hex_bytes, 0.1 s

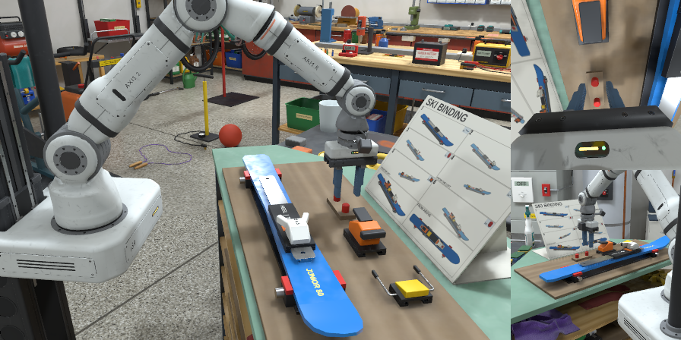R 216 448 903, 0 100 -1, -99 0 -17, 38. Camera 1411, 0 40 92, 100 0 0

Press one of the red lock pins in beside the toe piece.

7FF7FF81B800800800A82
